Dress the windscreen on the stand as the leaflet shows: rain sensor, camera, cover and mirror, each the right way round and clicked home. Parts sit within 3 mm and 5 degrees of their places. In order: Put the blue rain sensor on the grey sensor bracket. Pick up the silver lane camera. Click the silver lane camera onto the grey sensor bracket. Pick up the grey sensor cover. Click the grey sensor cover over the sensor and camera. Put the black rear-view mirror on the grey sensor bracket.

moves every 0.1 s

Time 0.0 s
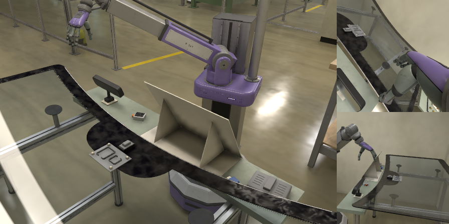C532 R395615595500600500457500409093t515490622i521603619m504605623r487605619l472601598e426576623

R501499500
hold
Ri501500500r500493502l500498501
Ri502500500m501500500r500464501l501481507
Rm502500500r501442485l504457503
Ri502500500m502500500r503438464l509439482
Rr504460461l509450468
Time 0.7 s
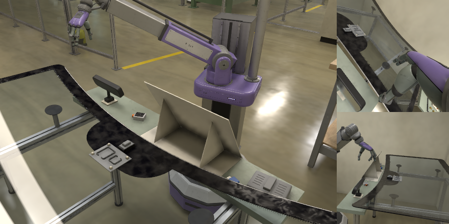C532 R395615595500600500457500409093t515490622i523603619m506605623r488549608l475560603e426576623

Rr503483471l507473470
Rr501495487l503492483
hold
R501498500r500499497
R501493500l501500498e500494500
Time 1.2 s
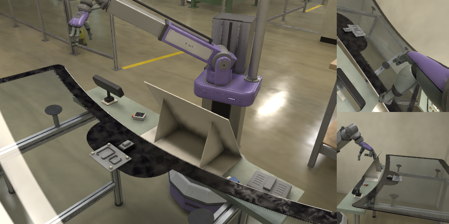C532 R395615595500600500457500409093t515490622i524603619m506605623r491531579l481532572e426576623

R501486500l501500499e500486500
R501478500e500479500
R501473500e500474500
R501469500e500470500
R501469499e500470500
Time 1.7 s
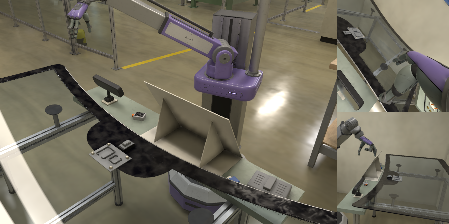C532 R395606595500600500457500409093t515490622i524603619m506605623r491531578l481532571e426566623

R501473499e500474500
R501476500e500477500
R501477500e500477500
R501476500e500476500
R501475500e500476500
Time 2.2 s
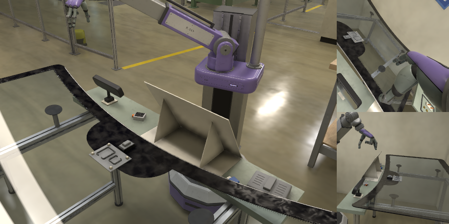C532 R395592595500600500457500409093t515490622i524603619m506605623r491531578l481532571e426554623

R501475500e500476500
R501477500e500477500
R501476500e500477500
R501476500e500477500
R501478500e500479500
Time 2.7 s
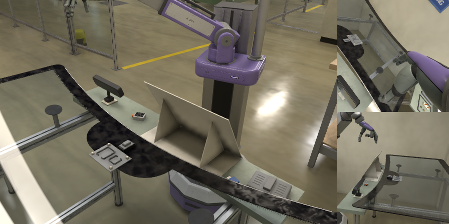C532 R395581595500600500457500409093t515490622i524603619m506605623r491531578l481532571e426542623

R501484499e500484499
hold
hold
R501500500
hold
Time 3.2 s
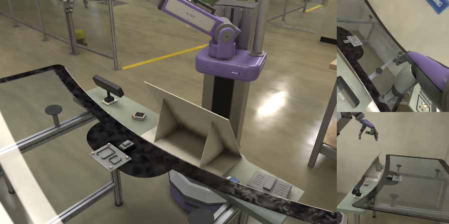C532 R395577595500600500457500409093t515490622i524603619m506605623r491531578l481532571e426538622

hold
hold
B501501500
B503506500
B506513500
B510521500
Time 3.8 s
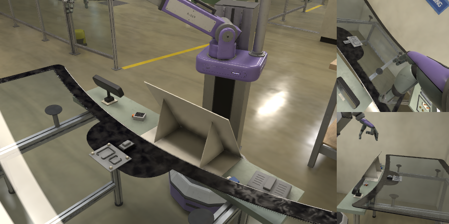C532 R396577594500600500457500409093t515490622i524603619m506605623r491531578l481532571e428538620

B514528500
B518536500
B522543500
B525549500
B527555500
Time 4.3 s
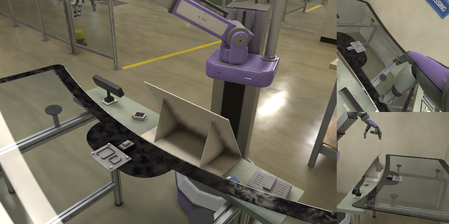C532 R410577576500600500457500409093t515490622i524603619m506605623r491531578l481532571e442538603

B529558500
B531562500
B532564500
B533567500
B534567500
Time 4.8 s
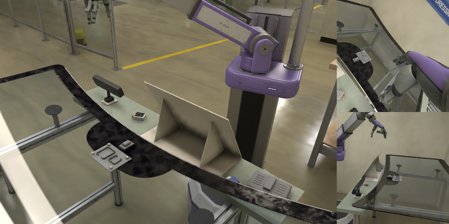C532 R432577548500600500457500409093t515490622i524603619m506605623r491531578l481532571e463538576

B534567500
B532564500
B531563500
B529559500
B527554500
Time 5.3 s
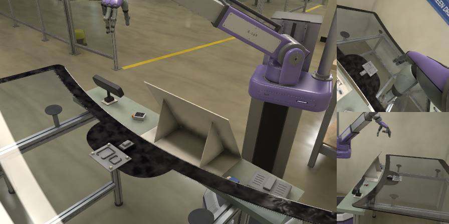C532 R455577519500600500457500409093t515490622i524603619m506605623r491531578l481532571e486538547

B525549500
B522544500
B518537500
B515529500
B511522500
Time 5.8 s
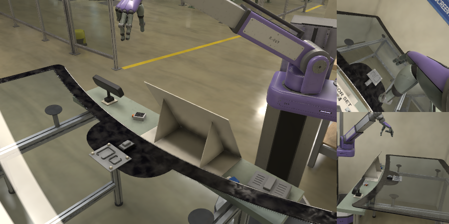C532 R470577500500600500457500410093t515490622i524603619m506605623r491531578l481532571e501538528

B507514500
hold
hold
hold
hold
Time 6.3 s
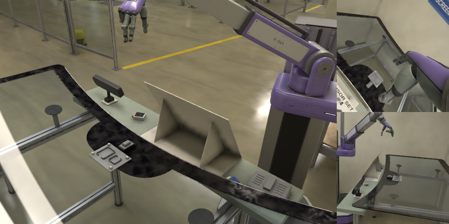C532 R472577497500600500457500410093t515490622i524603619m506605623r491531578l481532571e503538525

hold
R504505495500501503500t500502500i500499500m500498500
R507512489499502505500t500505500i500496501m500495500
R512520482499502508500t500509500i500493502m500492500
R515525478499502510500t500510500i500491503m500490500
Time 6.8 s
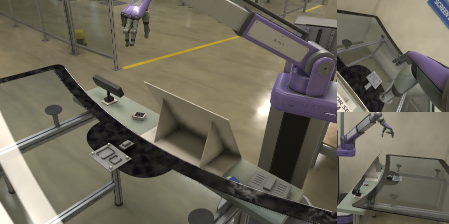C532 R474581494494600499456497410090t515495622i524600620m506601623r491531578l481532571e508543522

R519532474499501513500t500511500i500491503m500489500
R521538470499499514500t500511500i500491502m500488500
R524543467499495514500t500511500i500491501m500488500
R525544467499491512500t500509500i500490501m500489500
R528546468500487509500t500507500i500495500m500495500
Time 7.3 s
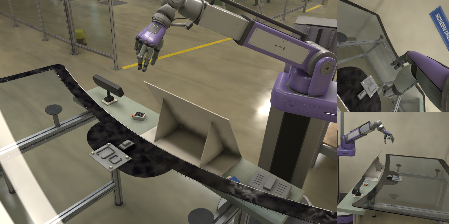C532 R483600479473596497462486408058t515511622i524585623m506583623r491531578l481532571e527564512

R529545469501483506500t500505500i500496500m500496500
R531543470502478503500
R532541471502475501500t500499500i500496500
R533539472503472499500t500500499i500497500
R533537473505471498500i500499500m500497500
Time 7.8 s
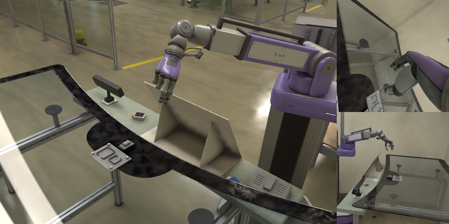C532 R498621464470595489498488401050t515515622i524580623m506579623r491531578l481532571e534582503

R533534474506470497500t501516497i499492500m500491498r500499497l501500497
R533532476507470496500t500501501i500499500m500501500r500500499l501500500
R533530478507470496500t500508499i499495499m500497499r500500498l501500499
R533528480508470496500t499493501i500504500m500505501r500501501l500500502
R533527481508470497500r500500501
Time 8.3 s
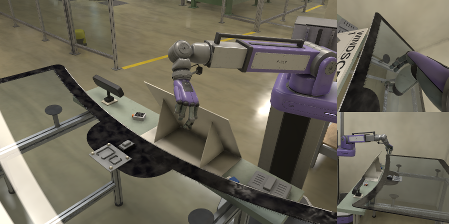C532 R515638452480597488546499411038t515522621i523575623m506576622r491531577l482532570e532592490

R533526482509470497500
R532526484509471498500
R532525485509471499500
R532525487509472499500
R533524488509472500500
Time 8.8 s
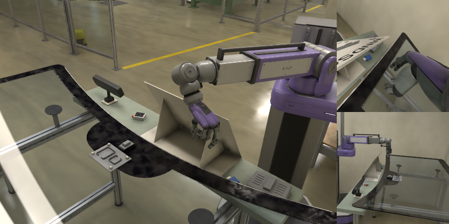C532 R529650445485599493580508441047t515517622i523579623m506579623r491531578l481532571e535601472

R532525490508471500500
R532524492507471501500
R531525495507472501500
R531525497506472502500
R529526500505472501500
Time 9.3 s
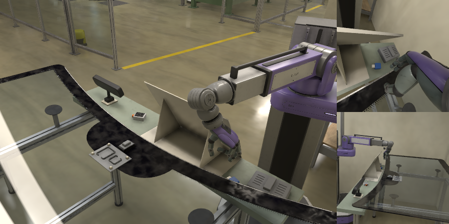C532 R546664441485599499598515491047t515517622i523579623m506579623r491531578l481532571e546610455

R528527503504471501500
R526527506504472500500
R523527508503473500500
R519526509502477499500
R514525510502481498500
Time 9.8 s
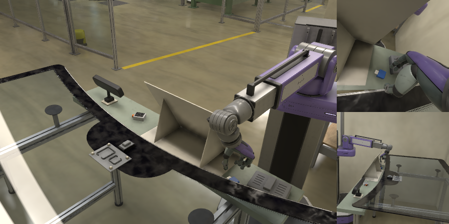C532 R559678444485599498592515537047t515517622i523579623m506579623r491531578l481532571e560622448

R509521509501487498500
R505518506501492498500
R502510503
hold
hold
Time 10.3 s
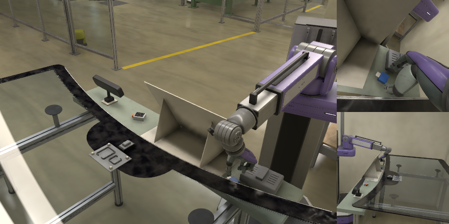C532 R561685446488599497586512549047t515517622i523579623m506579623r491531578l481532571e563629448

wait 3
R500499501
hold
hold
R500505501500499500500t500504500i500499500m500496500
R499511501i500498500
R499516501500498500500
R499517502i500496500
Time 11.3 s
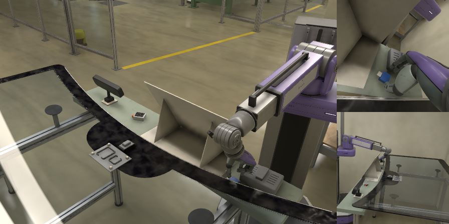C532 R561688446488599497586512550042t515520622i523578623m506575623r491531578l481532571e563632448

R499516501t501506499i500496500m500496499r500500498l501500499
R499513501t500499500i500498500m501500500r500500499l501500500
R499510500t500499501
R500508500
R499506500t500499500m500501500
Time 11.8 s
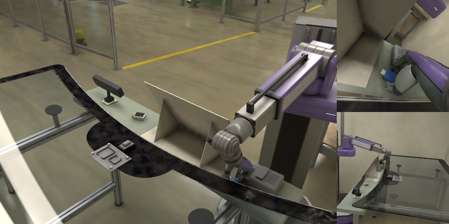C532 R560695446488599497585512551039t515520622i523575623m507574623r491531578l482532570e562637448

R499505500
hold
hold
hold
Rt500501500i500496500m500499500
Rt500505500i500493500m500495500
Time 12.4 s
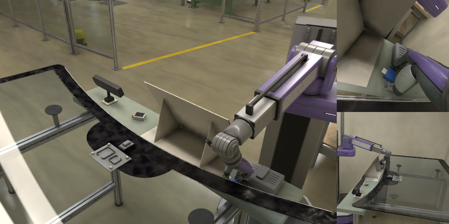C532 R560697446488599497585512551039t515520622i523574623m507574623r491531578l482532570e562638448

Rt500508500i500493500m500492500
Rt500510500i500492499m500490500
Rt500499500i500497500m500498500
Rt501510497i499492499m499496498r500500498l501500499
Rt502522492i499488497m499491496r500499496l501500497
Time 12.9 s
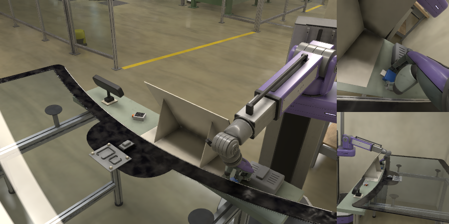C532 R560696446488599497585512551029t515523622i524567623m507568623r491531578l482532570e562638448

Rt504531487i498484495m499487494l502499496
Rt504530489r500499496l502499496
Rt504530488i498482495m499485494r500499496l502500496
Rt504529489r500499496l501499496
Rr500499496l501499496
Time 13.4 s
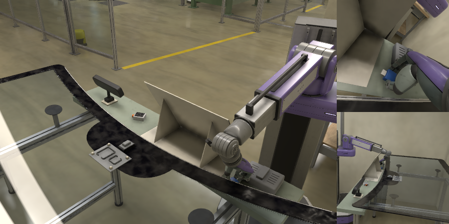C532 R560697446488599497585512551026t515526621i524567623m506568622r492530572l483531564e562638448

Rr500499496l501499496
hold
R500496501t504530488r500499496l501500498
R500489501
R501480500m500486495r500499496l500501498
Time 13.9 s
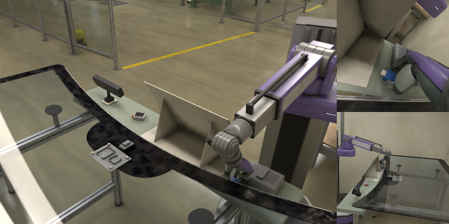C532 R560695446488599497585512551026t515526622i525566623m506568622r492528568l484530559e562637448

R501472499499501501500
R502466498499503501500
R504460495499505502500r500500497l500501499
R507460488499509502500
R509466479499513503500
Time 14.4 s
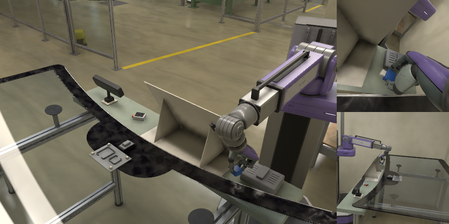C532 R562678444485599497588515545026t515526622i525566623m507568623r492528564l483531556e564623448

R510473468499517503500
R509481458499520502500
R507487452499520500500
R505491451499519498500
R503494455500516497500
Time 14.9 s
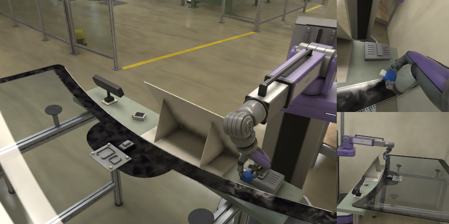C532 R566669424482598501597517516026t515526622i525566623m507568623r492528564l483531556e564615435

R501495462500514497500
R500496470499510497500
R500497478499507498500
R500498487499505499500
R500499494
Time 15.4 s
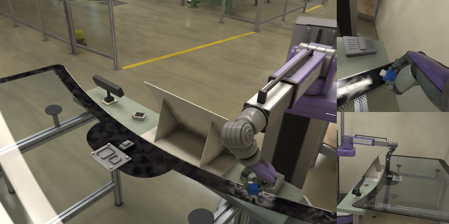C532 R566668410487599504599513500026t515526622i525566623m507568623r492528564l483531556e561614424

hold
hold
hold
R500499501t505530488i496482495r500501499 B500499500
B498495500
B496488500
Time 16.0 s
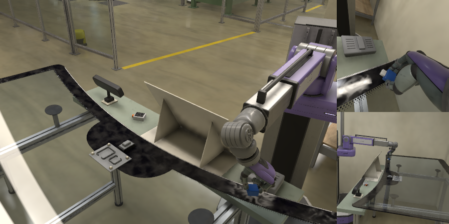C532 R565668410487599504599514499026t515526622i523567623m506567623r492529564l483531556e560614425

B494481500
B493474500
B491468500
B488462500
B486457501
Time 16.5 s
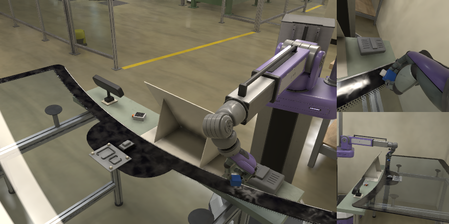C532 R553668422487599504599513499026t516526622i523567623m506567623r492529564l483531556e549614435

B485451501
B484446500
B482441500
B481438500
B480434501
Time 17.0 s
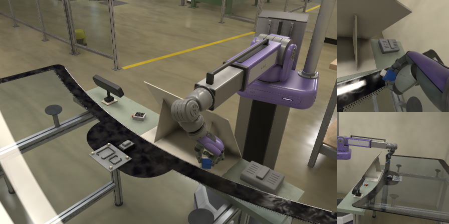C532 R533668439487599504599513499026t516526622i523567623m506567623r492529564l483531556e528614454

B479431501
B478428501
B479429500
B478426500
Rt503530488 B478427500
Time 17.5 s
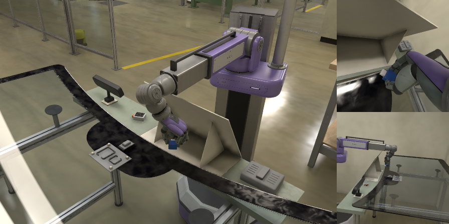C532 R502668467487599504599513499026t516526622i523567623m506567623r492529564l483531556e499614479

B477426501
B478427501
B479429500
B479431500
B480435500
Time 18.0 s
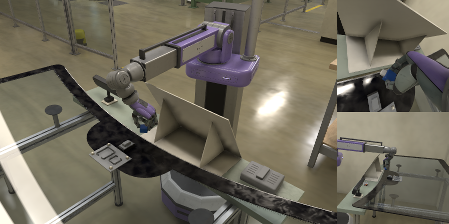C532 R473668493487599504599513499026t515526622i523567623m506567623r492529564l483531556e471614505

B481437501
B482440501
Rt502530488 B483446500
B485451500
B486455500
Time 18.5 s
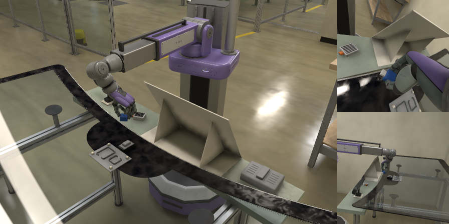C532 R451668513487599504599513499026t514526622i523567623m506568623r492529564l483531556e448614526

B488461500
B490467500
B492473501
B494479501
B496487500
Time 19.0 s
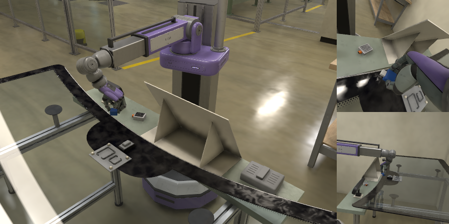C532 R440668523487599504599513500026t514526622i523567623m506568623r492529564l483531556e435614537

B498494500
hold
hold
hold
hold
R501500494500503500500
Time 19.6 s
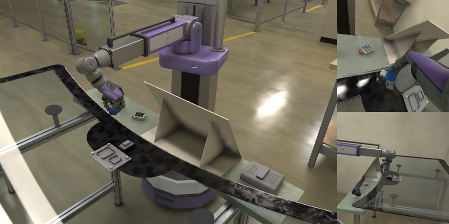C532 R439668523487599504599513500026t514526622i523567623m506568623r492529564l483531556e434614538

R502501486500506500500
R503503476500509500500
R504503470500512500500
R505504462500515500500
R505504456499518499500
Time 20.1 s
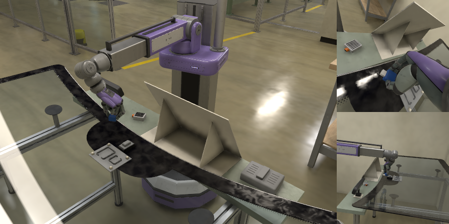C532 R441669511487599507598514483026t514526622i523567623m506568623r492529564l483531556e434615529

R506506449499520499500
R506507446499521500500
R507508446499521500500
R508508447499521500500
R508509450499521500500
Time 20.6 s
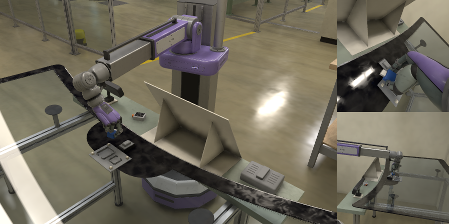C532 R444673485491599511586513451026t514526622i523567623m506568623r492529564l483531556e436619512

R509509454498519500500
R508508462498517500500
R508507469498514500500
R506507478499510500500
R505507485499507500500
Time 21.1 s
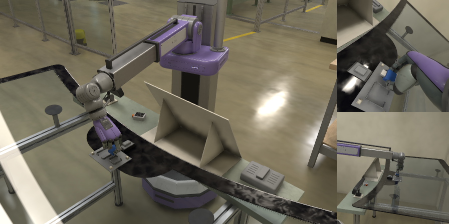C532 R448678467494599512571512430026t514526622i523567623m506568623r492529564l483531556e441623500

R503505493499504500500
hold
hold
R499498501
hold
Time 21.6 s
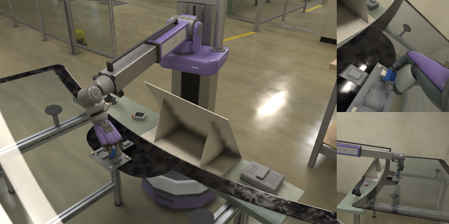C532 R449679465495599511568512428026t514526622i523567623m506568623r492529564l483531556e442624499

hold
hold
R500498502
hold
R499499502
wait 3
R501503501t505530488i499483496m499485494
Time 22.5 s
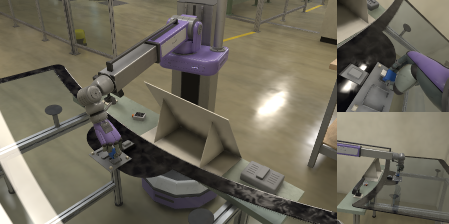C532 R449679465495599511568512428026t514526622i523567623m506568623r492529564l483531556e441624499

R502508501
R502509501
R500507501
R500506502
R500506501
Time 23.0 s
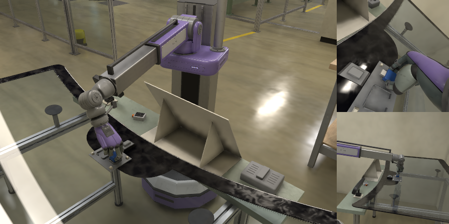C532 R449683465495599511568512428026t515526622i524567623m506568623r492529564l483531556e442628499

R500503501
hold
hold
hold
R500502501
R500506501
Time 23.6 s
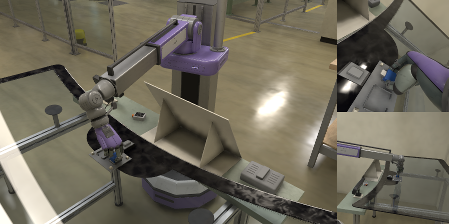C532 R449685465495599511568512428026t515526622i524567623m506568623r492529564l483531556e442629499

R500508501
R500509502
R500510502
R500511502
hold
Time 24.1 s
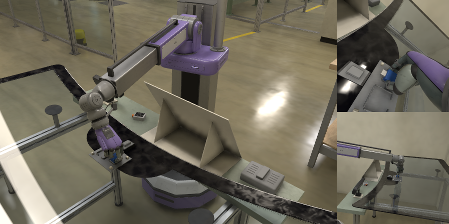C532 R449686465495599511568511428026t514525622i524566623m506567622r492529564l483531556e442630499

hold
R499505502
R499500502
R499497502
R500494502
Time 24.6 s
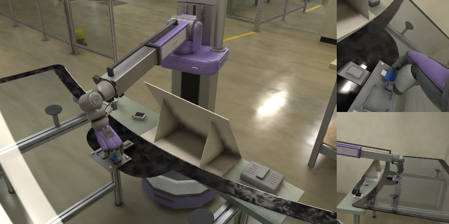C532 R449685465495599511568512428026t514525622i524566623m506567622r492529564l483531556e442630499

R500494502
Rt504530488i497482495
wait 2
R500496502t502516495i499491498m500492497
Rt501500500i501500500m501500500r500500499
R500493501t500499500m500501500r500500499
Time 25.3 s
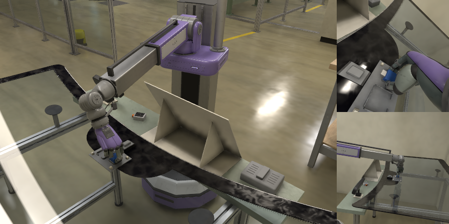C532 R449685465495599511568512428029t514524622i524568623m506569623r493529564l483531556e442629500

R499490501i500501500r499500500
R499484501t500499500m499500500r499500500
R498482501i499501500m500501500r500501500
R499485500t500496500i500505500m500505500r500500503l500500502
Rt501494500i500509500m500509500l500500507
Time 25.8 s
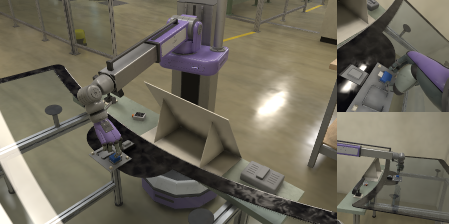C532 R449678465495599511568512428032t514523622i524570623m506570623r492529565l483531557e441624499

Rr499501510l500500510
Rm500504500l500500506
Rl500500506
R499497505499501499500r500501503l500500504
R498493509499504499500t500496500i500504500m500504500r500501503l500500504
